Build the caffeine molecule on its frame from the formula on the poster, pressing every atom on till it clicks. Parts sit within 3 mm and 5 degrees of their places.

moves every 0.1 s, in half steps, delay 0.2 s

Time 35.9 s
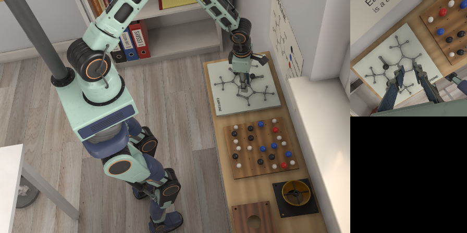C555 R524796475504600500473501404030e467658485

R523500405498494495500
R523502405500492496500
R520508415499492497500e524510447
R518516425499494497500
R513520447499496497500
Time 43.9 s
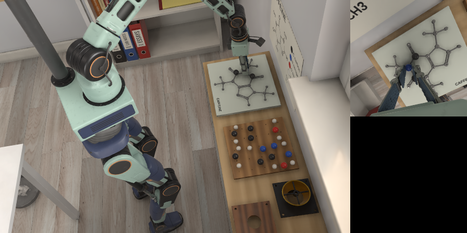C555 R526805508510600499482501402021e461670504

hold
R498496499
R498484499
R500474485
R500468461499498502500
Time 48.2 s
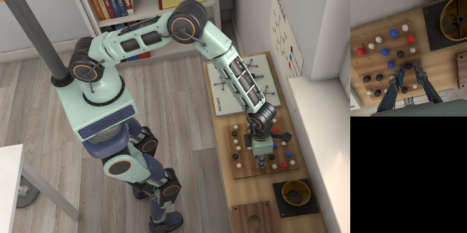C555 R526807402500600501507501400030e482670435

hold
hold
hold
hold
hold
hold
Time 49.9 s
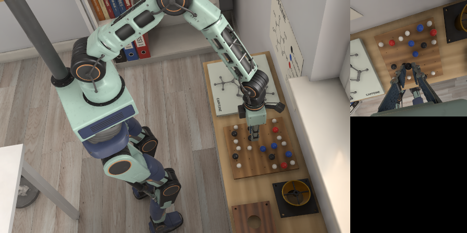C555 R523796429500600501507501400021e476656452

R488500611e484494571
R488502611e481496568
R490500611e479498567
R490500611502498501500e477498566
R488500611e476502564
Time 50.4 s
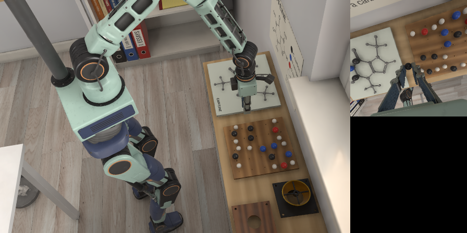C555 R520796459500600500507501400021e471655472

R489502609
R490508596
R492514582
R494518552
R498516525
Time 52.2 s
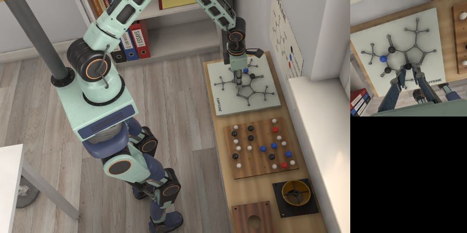C555 R516803489499600501508501400021e467661490

R495524498499500497500
R493528497
R493530497499500502500
R495528498
R496518498
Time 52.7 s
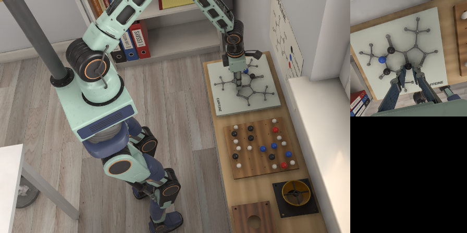C555 R516804489501600501508501400021e467662489

R498508499
R498506499
hold
hold
R498500499
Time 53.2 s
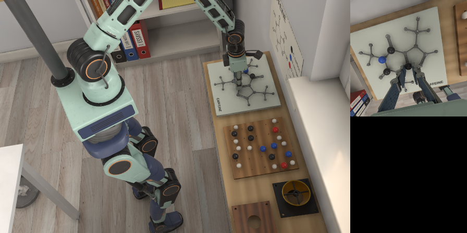C555 R516804489500600501508501400021e467662490

R500496500
R500494500
hold
hold
R500494500500500500510
R500494500500500500509
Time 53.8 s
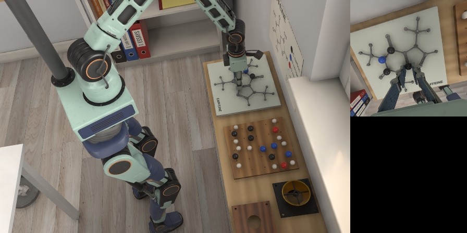C555 R516804489500600501508501400021e467662490

hold
hold
R500494500
R498482499
R500474485500496500500
R503470460500490500500
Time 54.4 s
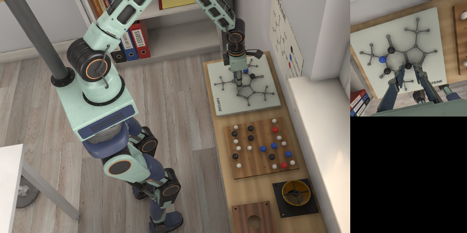C555 R516803489500600501508501400030e466660490

R504474432500484500500
R508484409500480500500
R509494397499476502500
R509500392499474502500
R509500392500474500500e521496428
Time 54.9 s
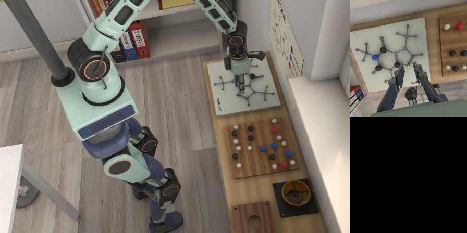C555 R517796473500600501521501402030e469654476

R508500394500474500500
R508500394500474500500
R507502396500476500500
R507506400500476500500
R507514416500480500500
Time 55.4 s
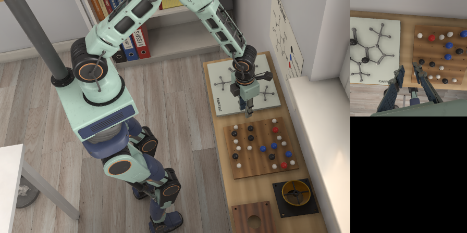C555 R520796444500600501544501410030e474654455

R505520439498486499500
R501522468498492499500
R501516487
hold
R500502500
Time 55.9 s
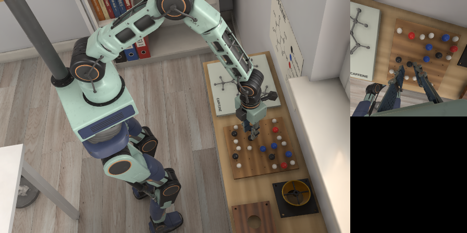C555 R522801428500600501556501417030e477658444

hold
hold
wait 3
R500510500
R500522500
R502524501
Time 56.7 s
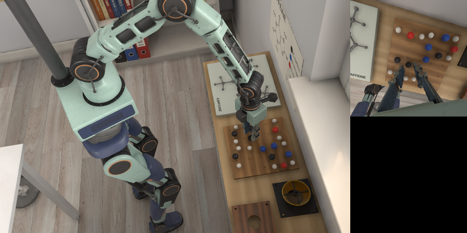C555 R522801427500600501556501417030e477659445

R502520501
R500514500
R500508500
R500504500
hold
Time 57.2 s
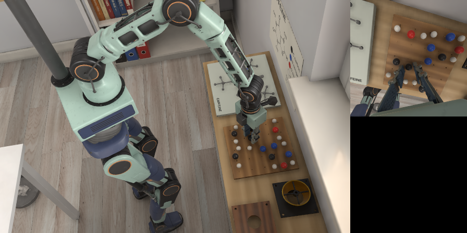C555 R522807428500600501556501417030e479662444

hold
R500500500500500500470
hold
hold
hold
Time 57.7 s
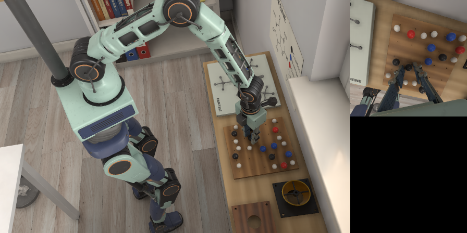C555 R522807428500600501556501417025e479662444

hold
hold
hold
hold
R500488500
R501474503
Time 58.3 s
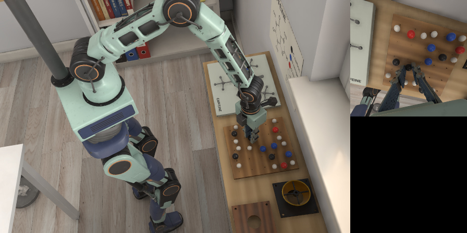C555 R522807428500600501556501417021e479662444

R501456518
R504448539
R509458569
R510478596e488486571
R511492608e492498577
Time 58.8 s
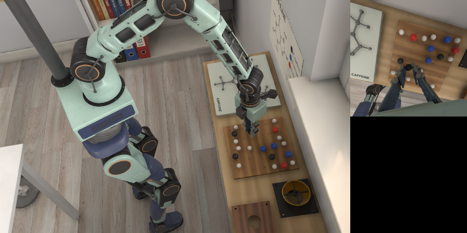C555 R522797434500600501556500417021e475655450

R513496613e492504573
R510500611e490508568
R510502610e489512563
R512502610503498499500e489514563
R510502610e490518561
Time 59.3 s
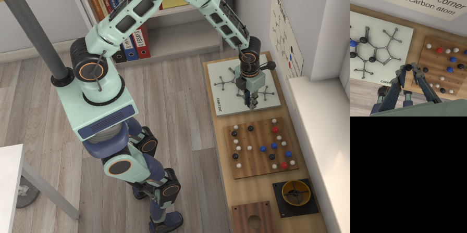C555 R525795463500600500556500417021e472656470

R510508596e492522553
R507514578e497526542
R506516551e501522527
R504518526e506516511
R500512509e505508502
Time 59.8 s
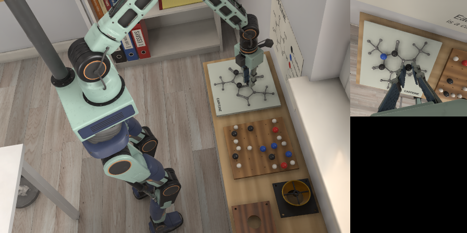C555 R527798488500600501557501418021e470662484

Re503504499
R500500500
hold
hold
hold
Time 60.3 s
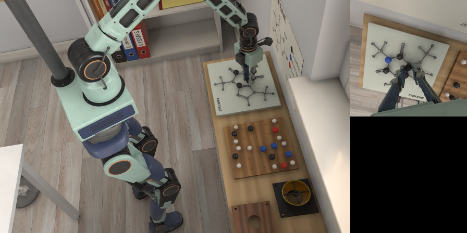C555 R527800490500600501557501418021e471663484

hold
R502508501
R502514501
R502518501
R500516500
R498520499
R496524498
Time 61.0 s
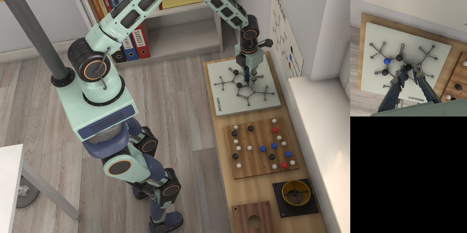C555 R528803490500600501557501418021e472665484

R495526498
R493532497
R493534497
R493532497
R496522498
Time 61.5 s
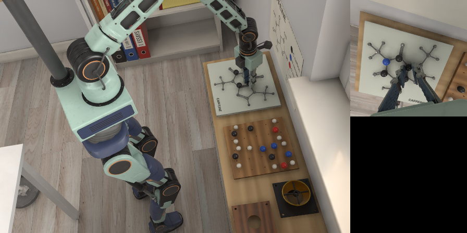C555 R527804490501600502557501418021e473666484

R498510499
R498508499
hold
hold
R500502500
R500496500
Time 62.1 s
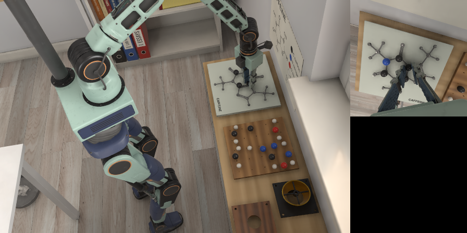C555 R527804490500600502557501418021e473666484

hold
R500494500
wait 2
R500494500500500500510
R500494500500500500509
hold
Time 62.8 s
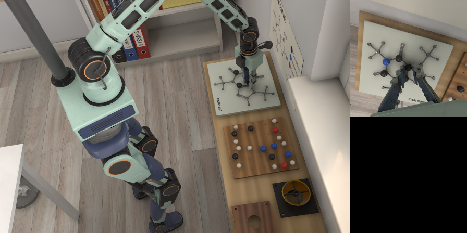C555 R527804490500600501557501418021e473666484

R498502499
R498496499
R498484499
R498472484499504502500
R496468459499510502500
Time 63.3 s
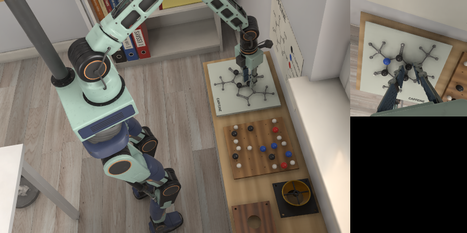C555 R527802490500600501557501418030e472664484

R494474430500518500500
R489486406500524500500
R489494392500526500500
R489498392500526500500
R488502390499526502500
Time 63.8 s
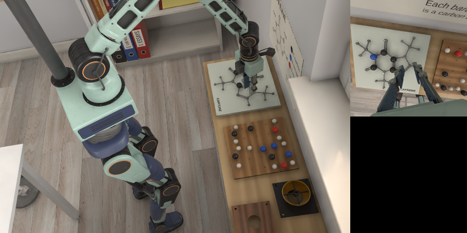C555 R526796470500600501542501409030e472657474

R488502390499526502500
R490506399500524500500
R491514411498522499500
R493522438497514501500
R497522468499508502500
